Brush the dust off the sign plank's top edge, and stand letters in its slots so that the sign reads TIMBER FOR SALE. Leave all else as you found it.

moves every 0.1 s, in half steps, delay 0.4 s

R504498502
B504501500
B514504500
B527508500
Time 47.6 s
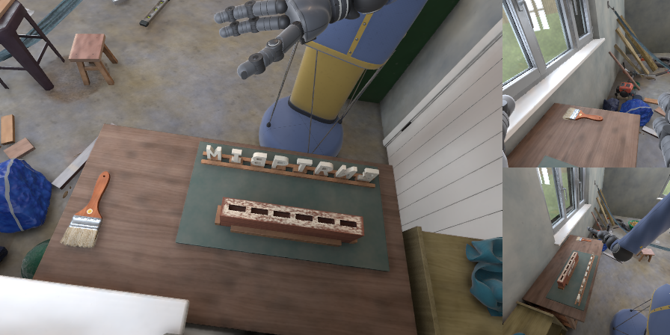C563 R500583360409528468474523594152t500408677i515590678m485590678e557473445

B537511500
B541512500
B539511500
B531509500
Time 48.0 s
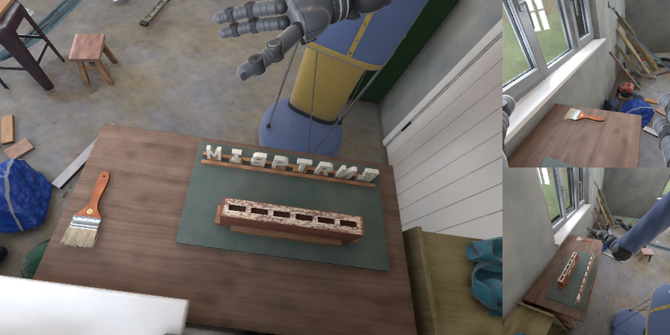C563 R500583358409528468474523594152t500408677i515590678m485590678e556473443

B518505500
hold
hold
hold
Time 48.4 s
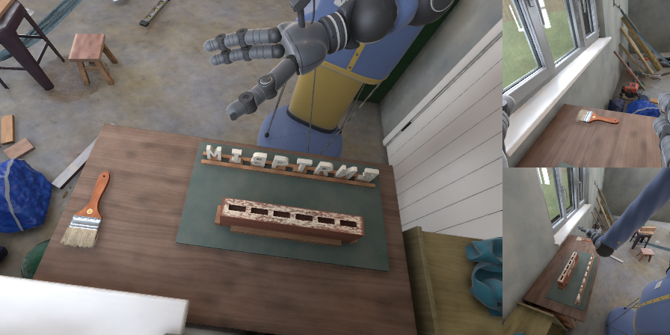C563 R497584338409528469474523594152t500408677i515590678m485590678e553473426

hold
R500502492
hold
hold
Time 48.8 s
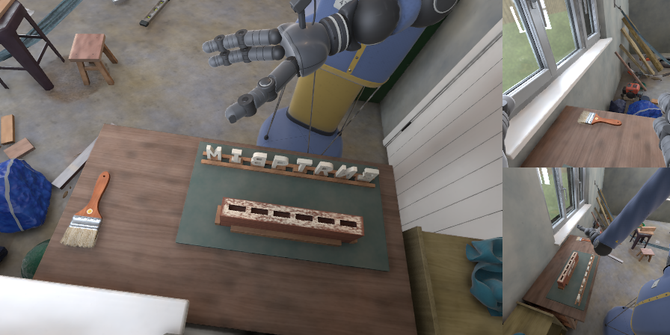C563 R497583337409528468474523594152t500408677i515590678m485590678e553472423

hold
R488510496500496496500t500508500i500492500m500492500
R470524488498490490500t500512500i500488500m500488500
R448540481498482482500t500511500i500489500m500489500
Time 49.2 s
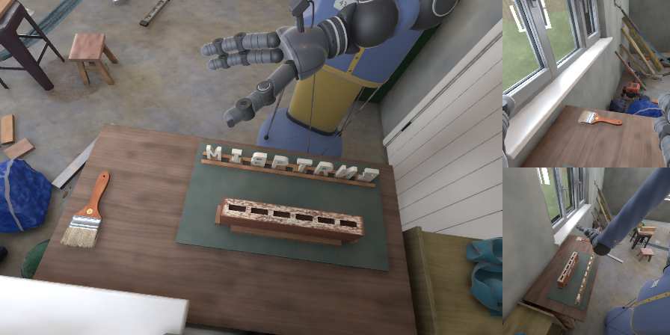C563 R496584336409528469475523594152t500408677i515590678m485590678e552473422

R434548479500476476500t500509499i500490499m500490499e358496530
R430552479502474474500t500507500i500489500m500489500e359496542
R434550479502474476500t500506500i500489500m500489500e357504546
R440546477504476478500t500506500i500488500m500488500e341518550
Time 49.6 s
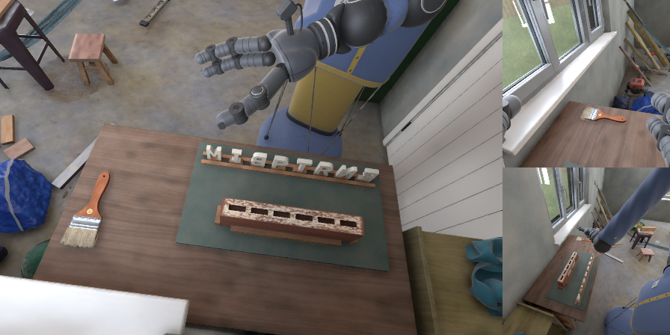C563 R492587334412532464471525592140t500417677i515581679m485581679e547473422

R444542479506478478500t500507500i500490500m500490500e327534552
R446540481506478480500t500507500i500496500m500496500e325546554
R448538481506478482500t500508500i500497500m500497500e329556558
R448540481508478482500t500502500i500499500m500499500e337566560
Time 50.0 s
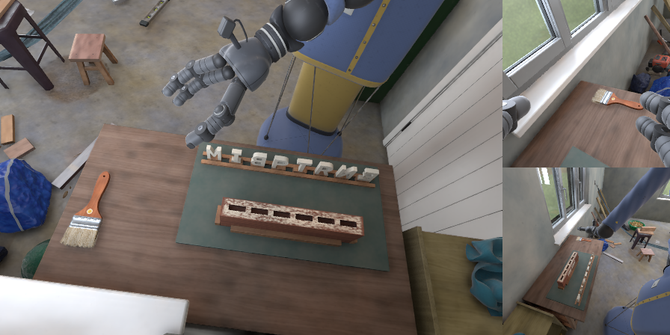C563 R479598329425545452462529588122t500425677i515570678m485570678e519472429

R446540479510478482500t500507501i500490500m500490500e347574562
R442544479514476482500t500503500i500499500m500499500e353582562
R434548475516472482500i500498500m500498500e361592560
R428556473518470480500t500501499i500504500m500504500e371600554
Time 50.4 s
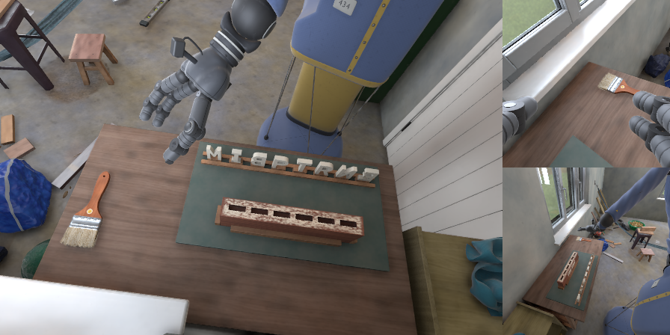C563 R467609324442559444452531582104t500435677i515561678m485561678e486480439

R422560469522468480500i500502500m500502500e375618542
R420560467524466482500e380636526
R420562467526466484500e396638507
R424562469526466486500e422628485
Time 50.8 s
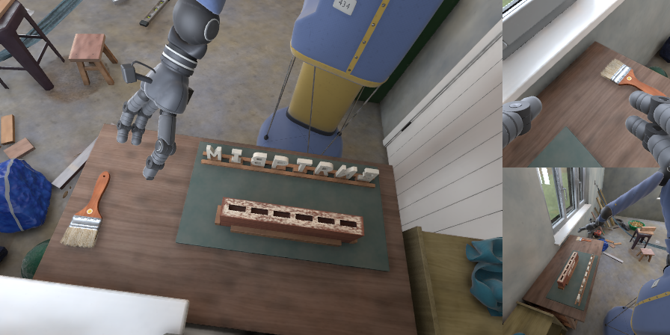C563 R456618319458570442443529577096t500438677i515557678m485557678e457496450

R426562467528464488500e449616457
R426562467528464492500e469606436
R428566467530462494500e487598410
R432570469532462498500e510584388
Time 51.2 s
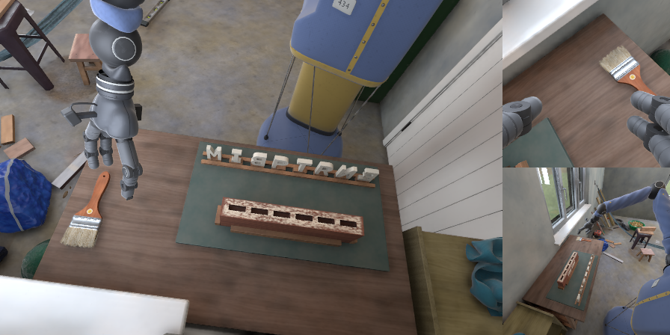C563 R440632312481584449429524566097t500439677i515559678m485559678e434521455

R440572471532462500500e536560372
R450568475530462504500
R456564477530462508500
R460560479528464510500e578556357
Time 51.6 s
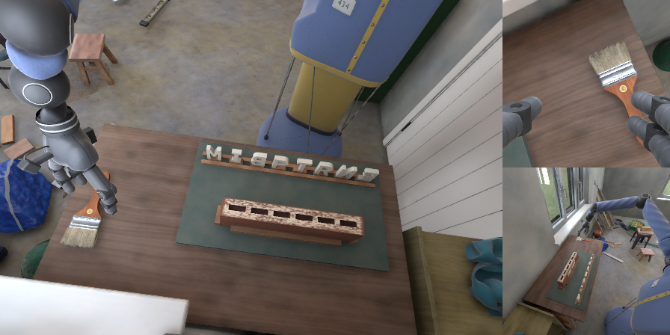C563 R422648305500595468413516547098t500439677i515559678m485559678e427543442

R468552482522470510500e570564377
R478540488516478508500
R490516494510488508500
hold
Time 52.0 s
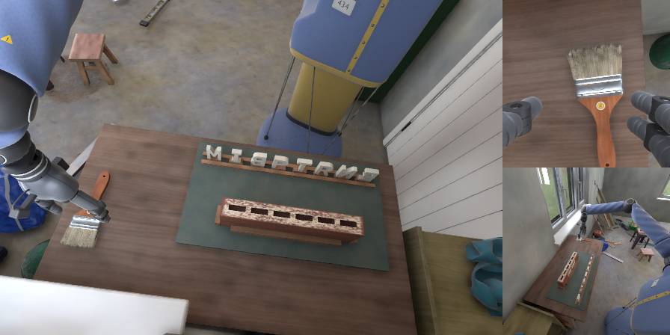C563 R410664300504599490403507523098t500439677i515559678m485559678e438552416

hold
hold
R502498502500500500500
Rt500501500
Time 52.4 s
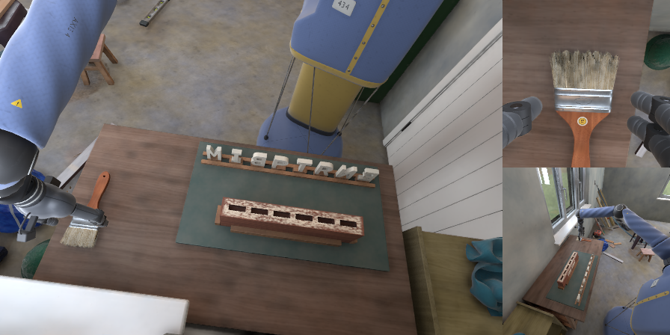C563 R406671297501600501401501510098t500439677i515559678m485559678e449560398

R506506500498498500500t500505500i500496500m500496500
R510518500
R508526500498498500500t500502500i500499500m500499500
R506530500t500508500i500495500m500495500
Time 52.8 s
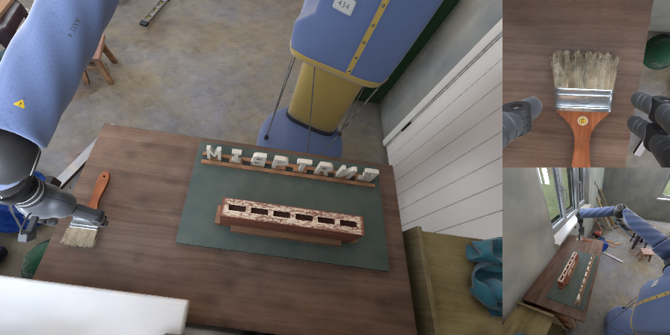C563 R406671297500600501401500510098t500439677i515559678m485559678e449560397

R504522500t500505500i500493500m500493500
Rt500509500i500489500m500489500
Rt500511500i500488500m500488500
R504498502500498500500t500511500i500488500m500488500
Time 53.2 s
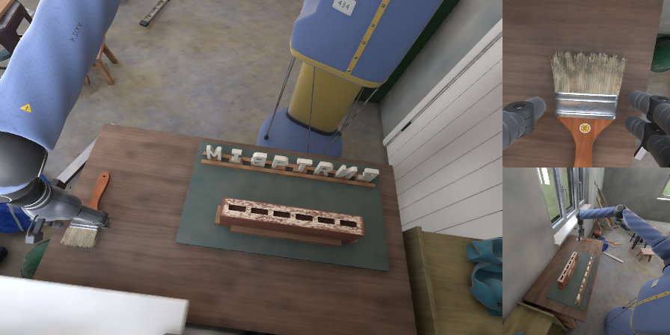C563 R407676297501600500400501509091t500443677i515556678m485556678e448562398

Rt500502500i500498500m500498500
R504498502500500500500t500510498i500493499m500493499
Rt500518497i500487498m500487498
Rt500520496i500485497m500485497
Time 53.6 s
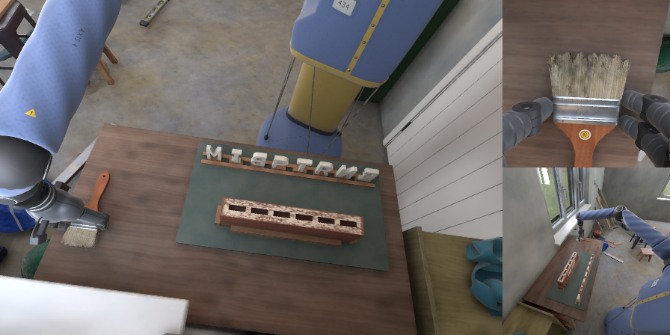C563 R407678297500600500400500509072t500452677i515547678m485547678e448563398

R502486502t500521496i500482497m500482497
R502468502
R508440500500504500500t500521496
R518416502500512500500
R532402504502526500500
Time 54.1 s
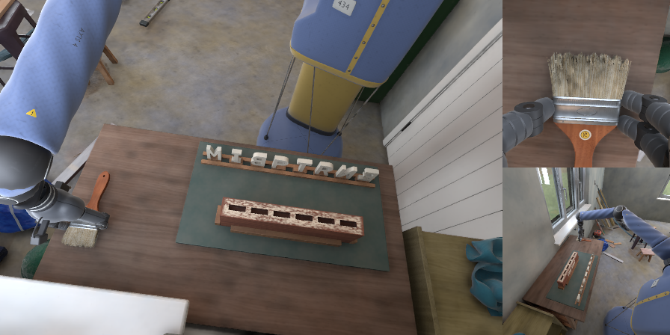C563 R407678297500600500400500508070t500454676i515546678m485547678e448563398

R544396503504540500500
R562402503508552498500e540460477
R578412503512562494500e559454463
R588430503516568490500e569464451
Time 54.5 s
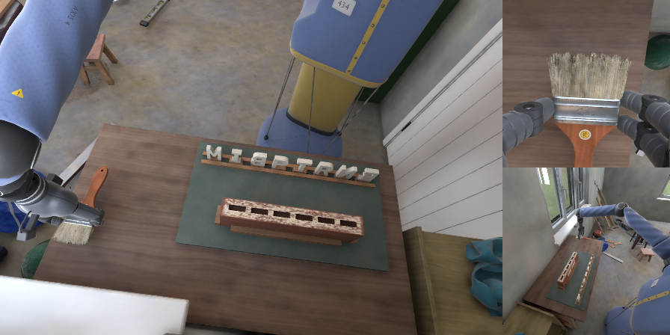C563 R409665297500600499401500514070t500454676i515546678m485546678e448557400

R596452503518574486500e567478447
R598474505520576480500e557486457
R600484505518574474500e534492472
R604492507516572470500e492516498
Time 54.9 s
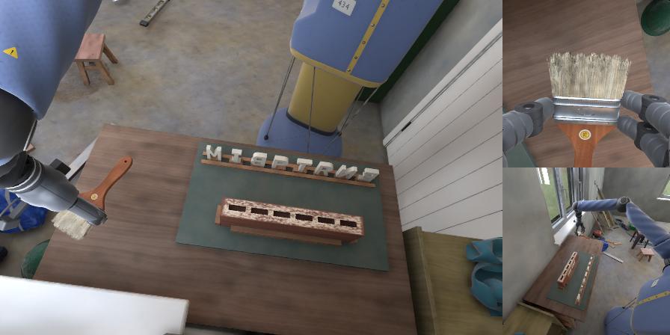C563 R422646298504600505414501552070t500454676i515546678m485546678e454545399

R608496511514572466500e444544529
R602498511510566464500e413556557
R590498511506556464500e405556577
R586498509502550466500e403566583
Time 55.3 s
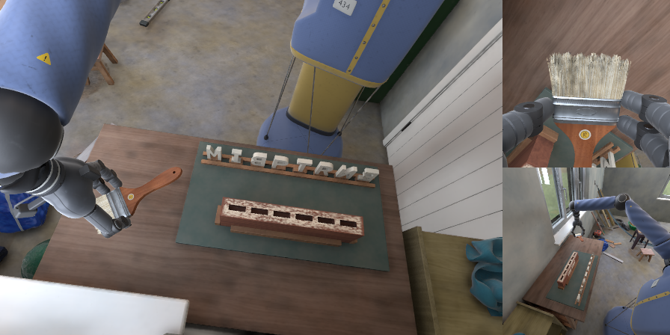C563 R443640298523597511453501588070t500454676i515546678m485546678e463538394

R586498507498546466500
R582498507494544466500
R580498507492542464500
R582498509490542464500e419626603
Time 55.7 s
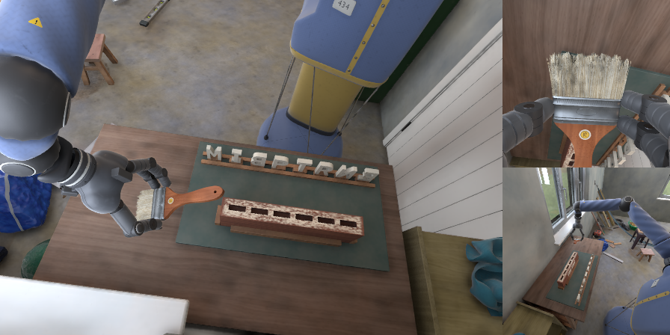C563 R464640300547588502496500600070t500454676i515546678m485546678e447546407

R586498509486544464500e430608611
R580496509484540466500e449596599
R564496509486530472500e461592575
R542498505490518482500
